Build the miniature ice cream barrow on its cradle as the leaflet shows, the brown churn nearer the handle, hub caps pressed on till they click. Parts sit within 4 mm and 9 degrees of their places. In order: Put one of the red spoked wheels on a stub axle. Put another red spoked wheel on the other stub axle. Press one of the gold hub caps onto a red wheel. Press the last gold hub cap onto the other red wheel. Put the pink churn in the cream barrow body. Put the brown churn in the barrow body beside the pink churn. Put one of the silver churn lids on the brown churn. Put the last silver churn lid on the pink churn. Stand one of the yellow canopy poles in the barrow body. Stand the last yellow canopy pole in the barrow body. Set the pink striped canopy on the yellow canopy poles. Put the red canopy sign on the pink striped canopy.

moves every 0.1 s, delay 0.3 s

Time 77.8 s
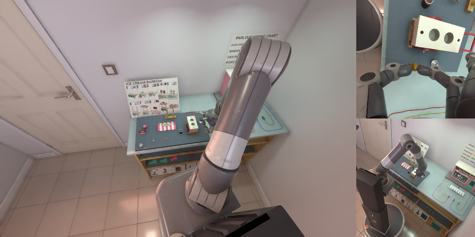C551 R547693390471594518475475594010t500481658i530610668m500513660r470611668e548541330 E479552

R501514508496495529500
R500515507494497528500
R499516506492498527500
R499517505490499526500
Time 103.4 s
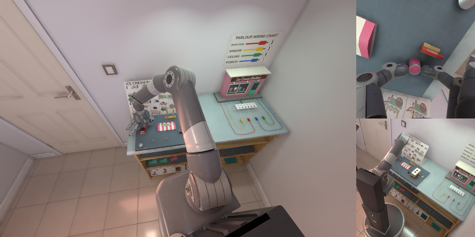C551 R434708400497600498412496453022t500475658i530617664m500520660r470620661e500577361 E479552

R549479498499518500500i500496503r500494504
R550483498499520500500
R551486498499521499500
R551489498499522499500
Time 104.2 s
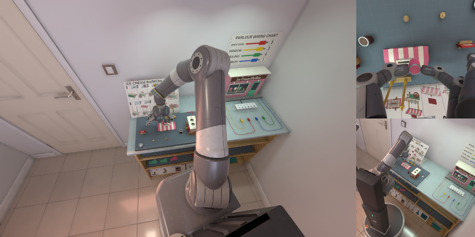C551 R473692398496600500400496504022t500475658i530613667m500520660r470611667e523554349 E479552

R552494498499522500500
R553495498499521500500
R553495497500519500500
R552496497500516500500
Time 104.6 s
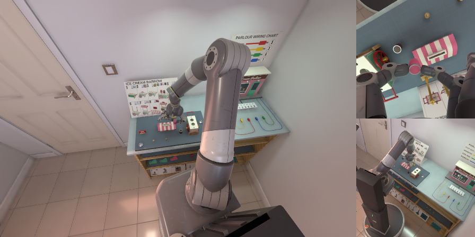C551 R496689397497600502408496538022t500475658i530613667m500520660r470611667e532547341 E479552

R548498498499512499500e521497490
R533503499499508499500e516501497
R517507500e508503502
R506506500e502502503
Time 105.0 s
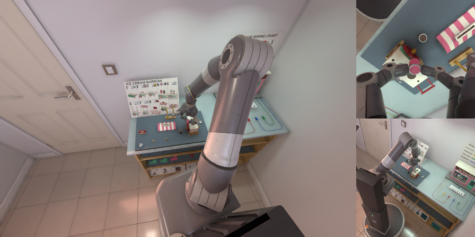C551 R519687396497600502421496562022t500475658i530613667m500520660r470611667e541543334 E479552

Re499500501
hold
hold
R500501500501501501500
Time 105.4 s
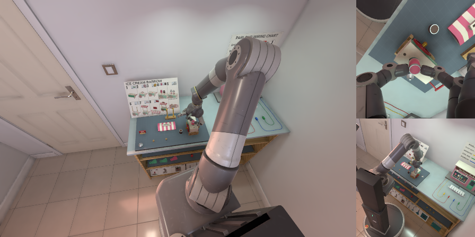C551 R526689396497600502425497565022t500475658i530613667m500520660r470611667e546544334 E479552

R501503500501501502500
R502503500501500502500
R501504501
R500506500
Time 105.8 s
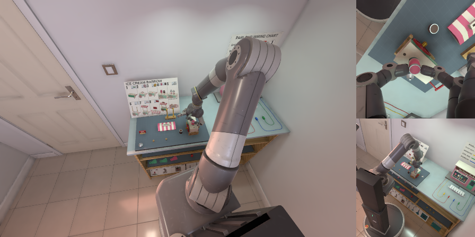C551 R526690396496600503425495566022t500475658i530613667m500520660r470611667e546544334 E479552

R499507500
R500506500
R500506500
R500507500
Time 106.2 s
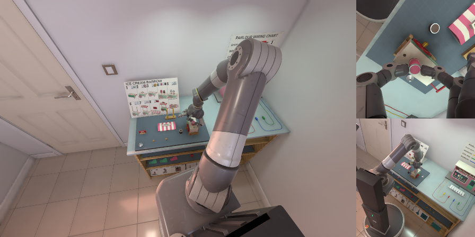C551 R527692396495600503425494566022t500475658i530613667m500520660r470611667e547545335 E479552

R500506500
R500503500
hold
hold
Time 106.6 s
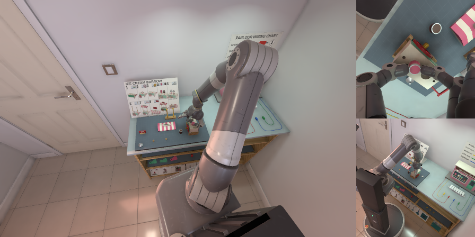C551 R527695396495600503425494566022t500475658i530613667m500520660r470611667e547546337 E479552

Rt500501500m500498499
Rt500500501m500499500
Rt500498500m500502500
Rt500497500m500503500
R500499500t500495500m500504500
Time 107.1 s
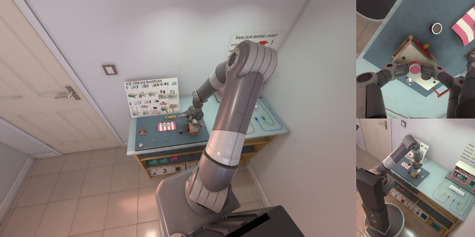C551 R527695396495600503425494566022t500475658i530613667m500520660r470611667e547547337 E479552

R500497500t500493500i500503498m500508500r500504497
R499490499t500496500i500507494r500508494
R496484498498502501500i500509493r500510493
R483488496495509504500i500508493r500508494
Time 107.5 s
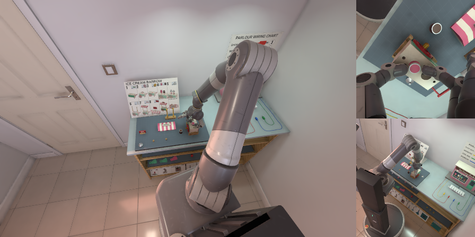C551 R527695396495600503425494566029t500471658i530613667m500524660r470611667e547547337 E479552

R470497493492515508500i500505495r500505496
R464506491489519511500i500503497r500503497
R466511491489520512500
R470518492491519512500
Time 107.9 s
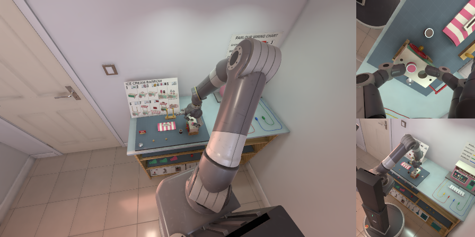C551 R521690395491600499432494573038t500468658i530622659m500529660r470622660e547545335 E479552

R475523493493516511500r500501499
R485522496496510507500
R494517498
R498509499500501502500
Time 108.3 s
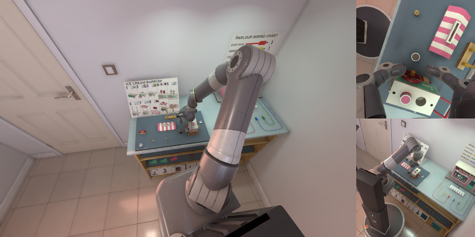C551 R506696391473596490456497590038t500468658i530625657m500530660r470624657e550551341 E479552

hold
hold
hold
R500505500
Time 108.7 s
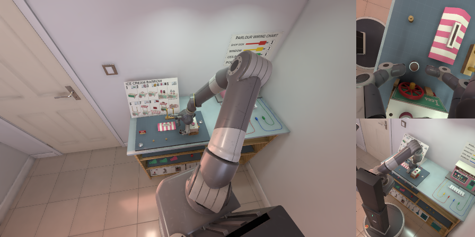C551 R503702390467594489462497593038t500468658i530625657m500530660r470624657e554557345 E479552

R500510500
R500514500
R500515500
R500513499
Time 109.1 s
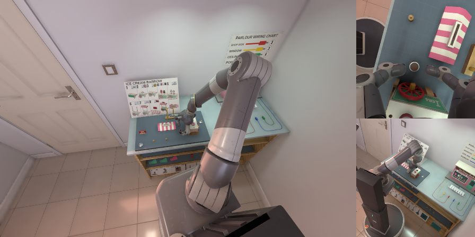C551 R503703390467594490462497592038t500468658i530625657m500530660r470624657e554558346 E479552

R501509500
R500504500
hold
hold
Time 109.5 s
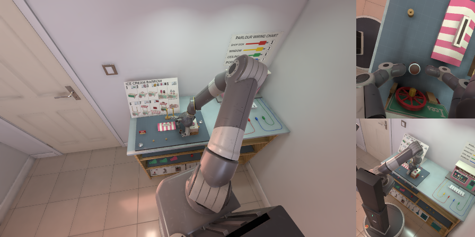C551 R503709390467594490462497592038t500468658i530625657m500530660r470624657e554562349 E479552

hold
Rt500505500m500496500
Rt500508500m500492500
Rt500502499i500497503m500497499r500497503
Rt500501500i500501500m500497500r500501500
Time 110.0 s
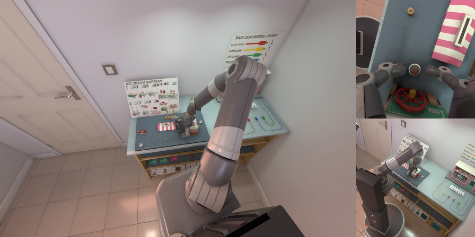C551 R503710390467594490462497592038t500468658i530625657m500530660r470624657e554563350 E479552

Rt500502500m500495500
Ri500501499m500496500r500501499
Rt500504500m500495500
Rt500504500i500501499
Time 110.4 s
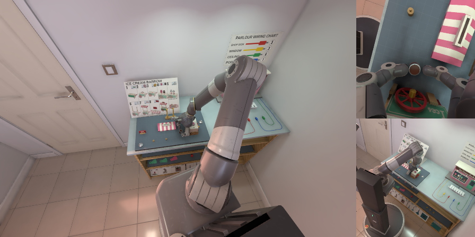C551 R503710390467594490462497592029t500472658i530624658m500524660r470624658e554563350 E479552

Rt500500499i500501499m500498499r500499501
Rt500500499i500498501r500494505
R500499500t500502499i500497503m500496498r500493506
R500491500i500497502r500492506
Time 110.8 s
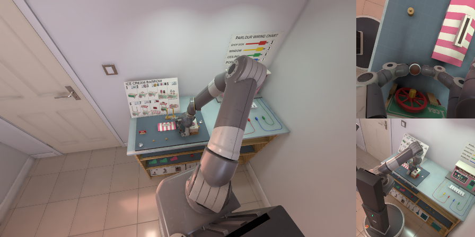C551 R503710390467594490462497592022t500475658i530623659m500520660r470624657e554563350 E479552

R501480500i500499501m500497499r500493506
R504465502i500498501r500494505
R509454506500497500500i500496503
R515459512500485500500i500498502r500501499
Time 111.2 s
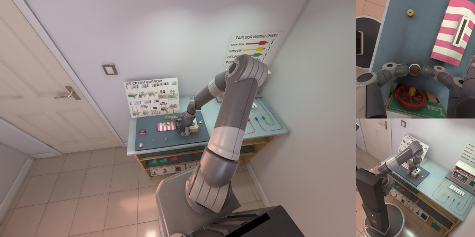C551 R503707390467594490462497592021t500475658i530618663m500520660r470617663e554562349 E479552

R521471517499474500500i500496502
R524483520498469500500i500498501r500502498
R526492521499467499500i500498501r500499501
R526497520499468499500i500498501r500497502
